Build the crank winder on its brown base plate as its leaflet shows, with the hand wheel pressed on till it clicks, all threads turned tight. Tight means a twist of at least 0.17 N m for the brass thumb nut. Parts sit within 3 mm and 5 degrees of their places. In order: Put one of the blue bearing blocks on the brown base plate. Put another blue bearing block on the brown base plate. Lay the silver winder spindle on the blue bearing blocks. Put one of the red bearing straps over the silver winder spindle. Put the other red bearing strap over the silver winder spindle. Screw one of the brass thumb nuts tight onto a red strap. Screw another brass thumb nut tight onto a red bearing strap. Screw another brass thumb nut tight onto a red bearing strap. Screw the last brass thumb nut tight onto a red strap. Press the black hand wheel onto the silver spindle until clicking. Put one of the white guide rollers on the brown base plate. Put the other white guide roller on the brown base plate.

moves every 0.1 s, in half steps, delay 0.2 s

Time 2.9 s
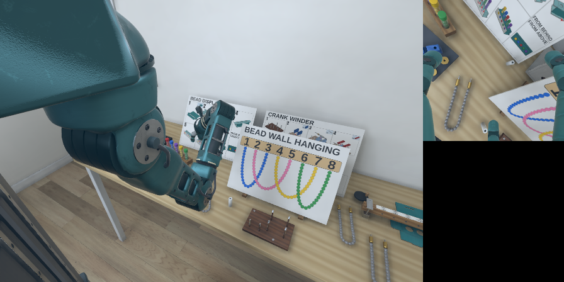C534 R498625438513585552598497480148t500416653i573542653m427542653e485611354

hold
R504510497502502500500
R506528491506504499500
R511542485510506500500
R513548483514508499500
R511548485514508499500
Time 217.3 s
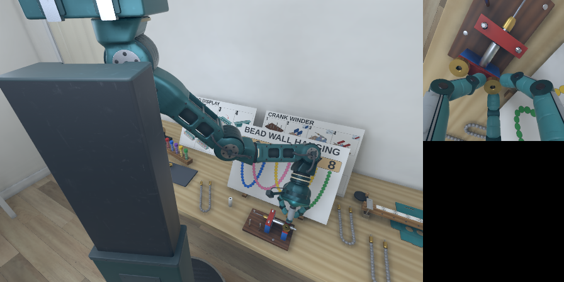C534 R567663371499600501544500590023t500479653i517510652m483510652e510591384

R501500498499384497500m498501500
R499500497499384497500i502501500m498501500
R499498497499384497500t500504499i498499500m502499500
R498498499501386498500t500506499i496498500m504498500
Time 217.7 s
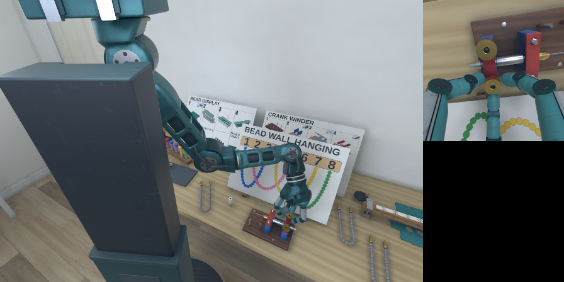C534 R567663371499600500453500588028t500477653i519511652m481511652e495602384

R500500500501396498500t500506500
R503500499499440497500t500499500i496498500m504497500
R500500500499496497500t500501500i499500500m501500500
R499500502500550500500t500504498i495497498m505497498
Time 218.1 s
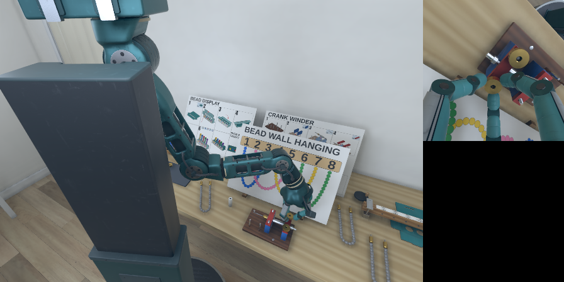C534 R567663371499600500405500532023t500480653i517510653m483510653e485607380

R500502500502588501500t500507497i493496496m507496496
R500502500500608500500i493496496m507496496
R500500500500614500500t500508497i492495496m508495496
R502500501500616500500t500508497i492495496m509495496
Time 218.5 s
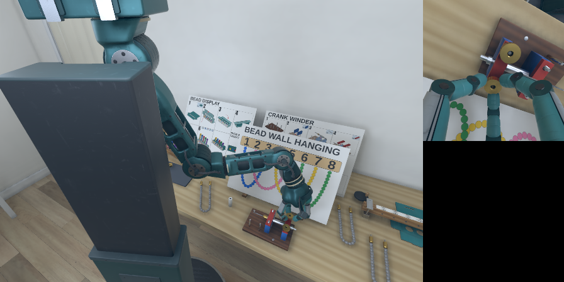C534 R566663371500600500419500559021t500480653i516509652m484509653e486606381

R502500501499616502500t500509496i491495495m510494495
R500498500499616502500t500509496i490494495
R500498500499616502500
R500500500500616500500
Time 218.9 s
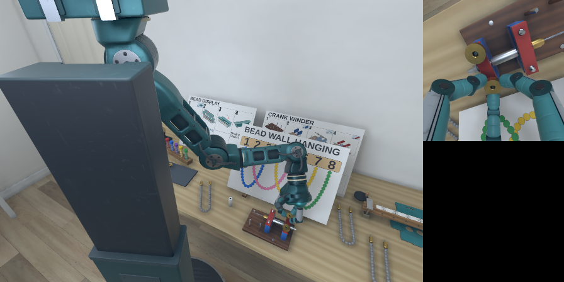C534 R567663371500600500489500599020t500481652i515509652m485509652e499600384

R500498500500612500500t500508497i492495496m509495496
R498498499501568503500t500503499i497498499m504498499
R498498499501512503500t500499500i501500500m499500500
R500500500500452500500
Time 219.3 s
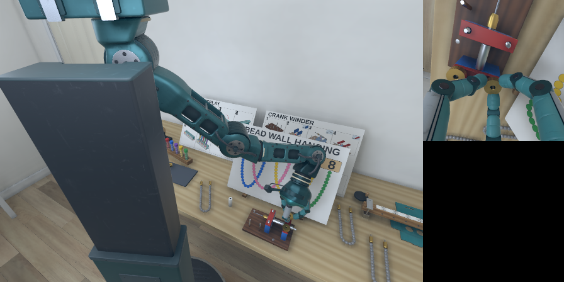C534 R567663371501600500566500575020t500481652i515509652m484509652e514587383

R499500502501410498500t500498500i501501500m498501500
R497500501501390498500t500498500i502501500m498501500
R498500499498384499500t500497500m497502500
R498500499498384499500
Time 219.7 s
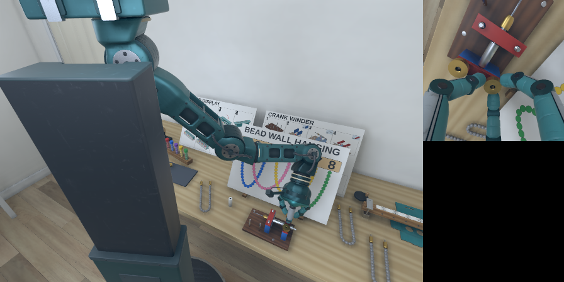C534 R567663371500600501538499592024t500478653i517510652m483510653e511591384

R500500500498384499500t500499500i502501500m498501500
R500500500500384500500
R498500499500384500500t500502500i499499500m502499500
R498500499501390498500t500506500i496498500m504497500
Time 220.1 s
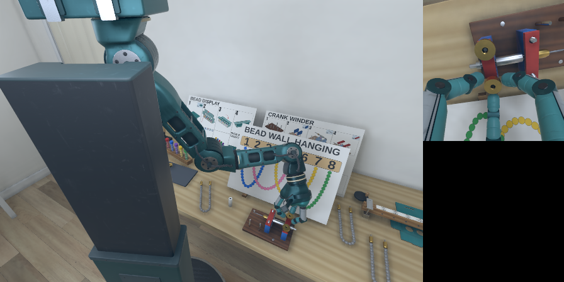C534 R567663371499600500466500594029t500476653i519511652m480511652e495602384

R498500499501394498500
R501500498499428497500t500506500i496498500m505497500
R501500498499480497500t500501499i500500499m505497500
R500502500500536500500t500503498i497498498m503498498
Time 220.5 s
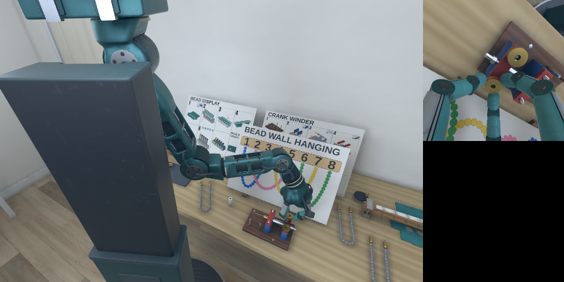C534 R567663371499600499406500534023t500480653i517510653m483510653e485607380

R499502502502580501500t500506497i492496496m508496495
R500500500500604500500t500509497i491495496m509495495
R500500500500612500500t500509496i491495496m509495495
R500500500500616500500t500510496i490494496m510494495
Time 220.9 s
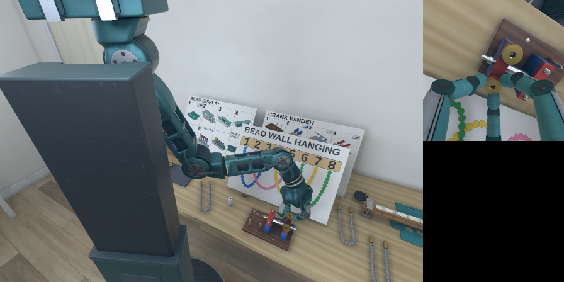C534 R567663371500600500422500562021t500480653i516509652m485509652e486606381

R500500500500616500500i490494495m511494494
R500500500499616502500
R502500501499616502500
R500500500499616502500
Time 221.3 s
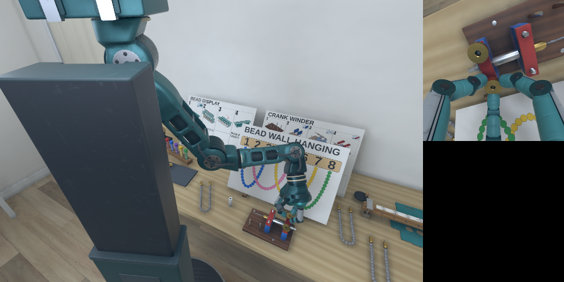C534 R567663371500600500483500599020t500481653i515509652m484509652e498601384

R500498500502614501500
R500498500502590501500
R498498499499546502500
hold
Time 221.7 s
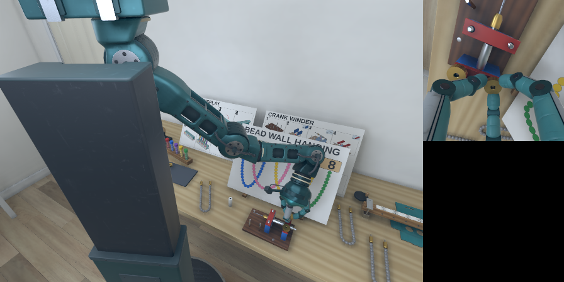C534 R567663371500600500562500579020t500481653i515509652m484509652e514588383

hold
hold
R500498500501488498500t500505498i495497498m506496497
R500500500501472498500t500499500i499500500m501500500
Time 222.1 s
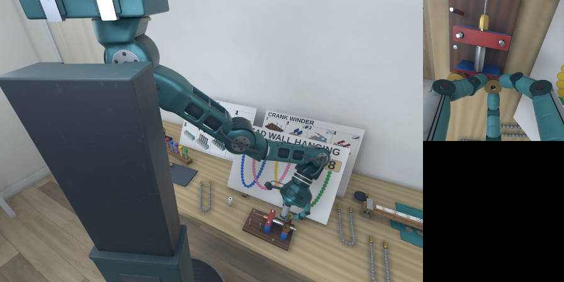C534 R567663371499600499576501564020t500481653i515509652m484509652e518583382

R500500500500438500500i501500500m499500500
R499500502500406500500t500499500i501501500m498501500
R499500502500388500500t500498500i502501500m498501500
R498500499500384500500t500498500i502501500m497502500
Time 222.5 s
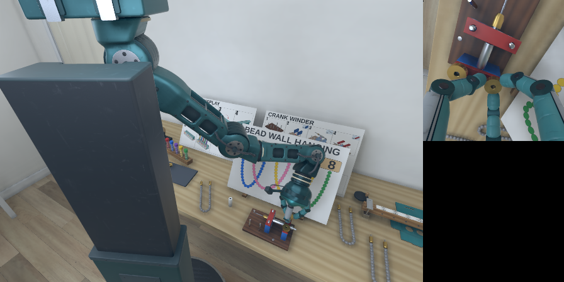C534 R567663371500600500560500580022t500480653i517510652m484509652e514588383

R498500499498384499500t500497500
R498500499499384497500i502501500
R497500501501384498500
R498500499500386500500t500505499i498499500m502499500
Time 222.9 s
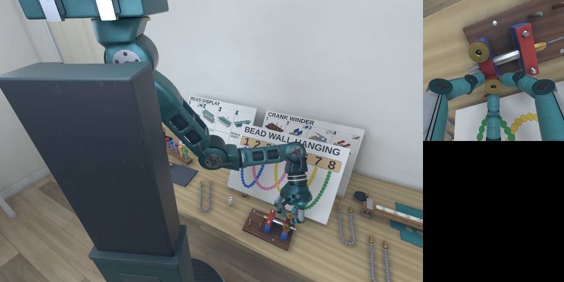C534 R567663371499600500472500596028t500477653i519511652m481511652e498600384

R500500500500390500500t500507499i496498500m504498500
R501500498501396498500
R501500498501438498500t500501500i496498500m504497500
R500500500499492497500t500499500i500500499m504497500
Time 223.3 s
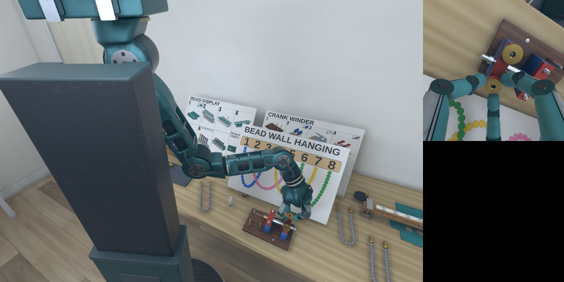C534 R567663371499600499411499546024t500480653i518510653m482510653e486606381

R499502502500546500500t500509496i488493494m512493494
R499502502502586501500t500521489i475485483m525486483
R500502500500608500500t500531481i465480472m534480471
R500500500500614500500i465480472
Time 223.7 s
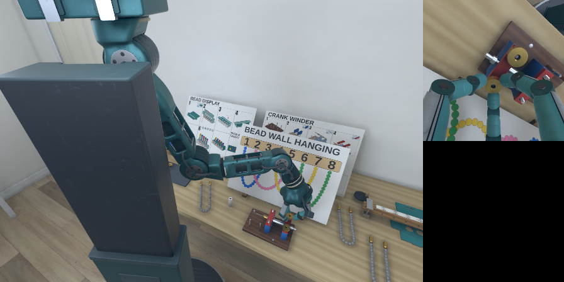C534 R567663371500600500409500542021t500480653i517510652m484509653e485607381

R500500500499614502500m533481473
R500498500499616502500i466480473
R500498500499616502500
R500498500500616500500
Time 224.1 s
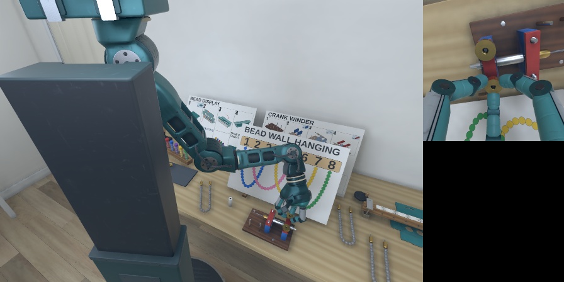C534 R567663371500600500467500594018t500482652i515509651m486508651e495602384

R498498499500616500500
R498498499500614500500
R497498501499582502500
R497498501501538503500
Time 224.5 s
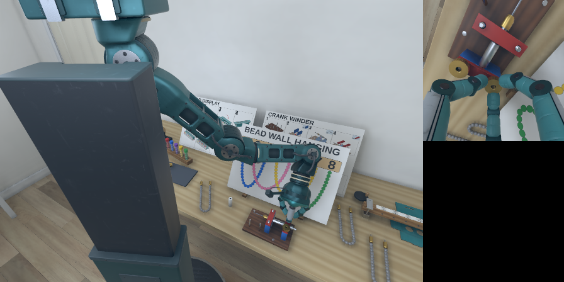C534 R567663371500600500557500582018t500482652i515509651m486508651e511591384

hold
hold
Rt500526484i469482476m530483477
Rt500513494i485491491m515491491
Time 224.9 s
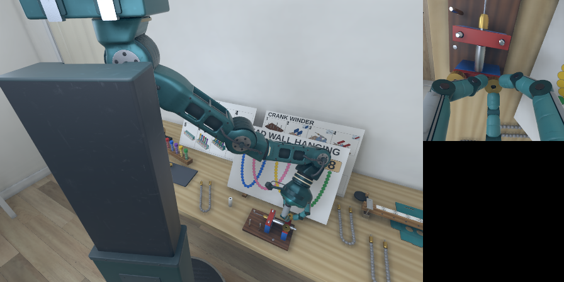C534 R567663371499600500577501564018t500482652i515509651m486508651e518583382

Rt500499500i500500501m501500500
Rt500499500i501500500m499500500
Rt500498500i501501500m499500500
Rt500498499i501501499m499500499
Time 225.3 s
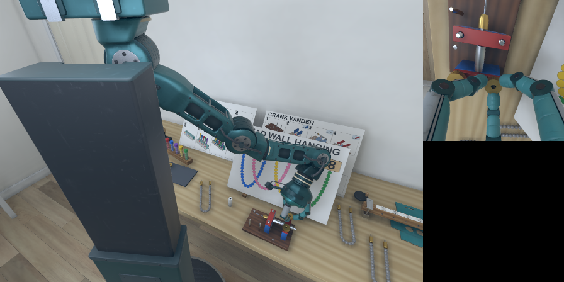C534 R567663371499600500577501564021t500481652i516510652m484509652e519583382

Ri502501499m499500499
Rt500498500
Rt500499500
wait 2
R500500500500488500500t500501500
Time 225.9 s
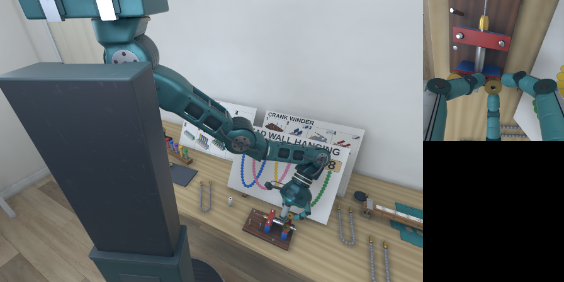C534 R567663371499600500577501564026t500478651i519511651m482510652e518583382

R501500498500472500500
R500500500501438498500
R502500501499404497500
R497500501498388499500t500499500m499501500
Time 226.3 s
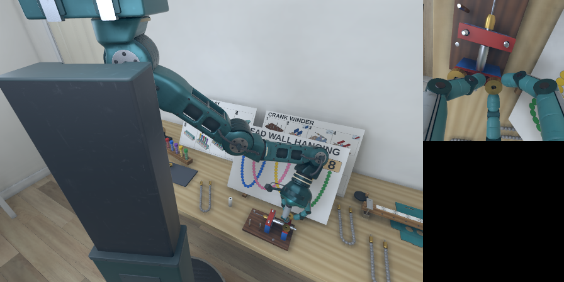C534 R567663371499600500567500575026t500479651i519511651m482510652e517585382

R497498501498386499500t500499501i501500501
R498500499500384500500m498501501
R498500499500384500500t500499501i501501501
R498500499501386498500t500499500
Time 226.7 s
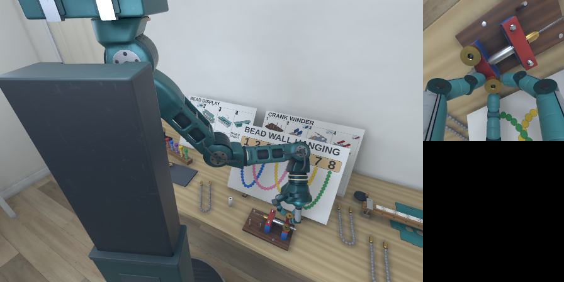C534 R567663371500600500504500600027t500478652i519511651m482511652e502598384

R498500499499386497500t500502500i498499500m502499500
R498500499499388497500t500505500i496498500m504498500
R500500500501396498500
R501500498501438498500t500505500i496498500m504498500
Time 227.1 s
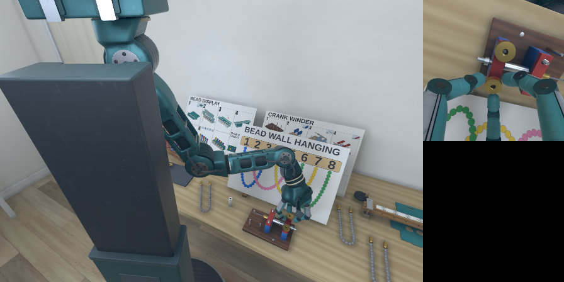C534 R567663371499600499422500562027t500478652i519511652m481511652e488605382

R501502498500492500500t500499500i499499500m505497500
R500502500500546500500t500509496i490494495m512493494
R499502502500586500500t500518490i478487486m524486484
R500502500500608500500t500526485i470483478m531482476
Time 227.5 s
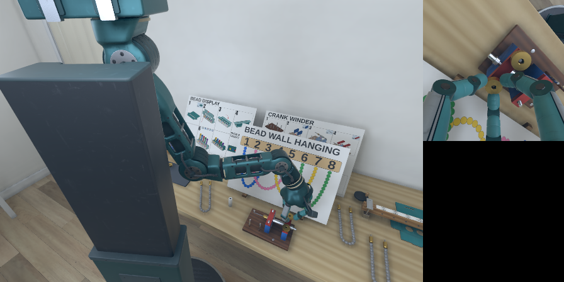C534 R567663371500600500407500536022t500481653i517510653m483510654e484607380

R500500500500614500500t500528483i468482475m533481473
R500498500500616500500t500529482i467481473m534480471
R500498500499616502500t500528483
R500498500499616502500
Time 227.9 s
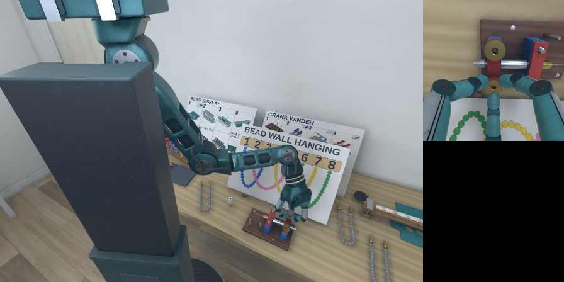C534 R567663371500600500457500590018t500483651i515509651m485509652e491604383

R500498500500616500500
R500498500500616500500
R500498500502616501500m533481473
R497498501501584503500
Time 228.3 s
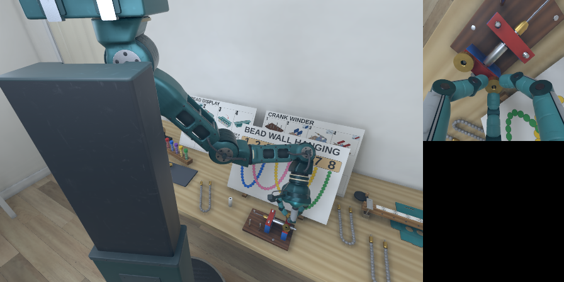C534 R567663371500600500528500596018t500483651i515509651m486508651e506594384

R498496499499540502500
R499498502
hold
hold
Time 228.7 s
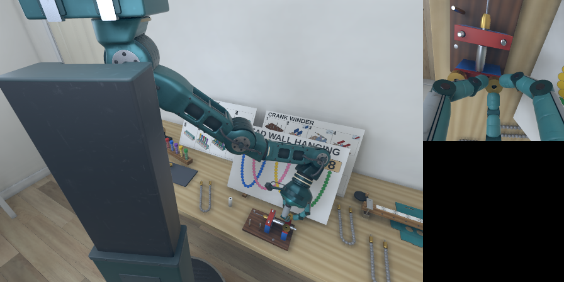C534 R567663371499600500576501565018t500483651i516509651m486508651e518583382

Rt500525485i468482476m530483477
Rt500512494i484491491m515492491
Rt500499500i499500500m500500501
Rt500499500i501500500m499500500
Rt500499500i501501500m499501500
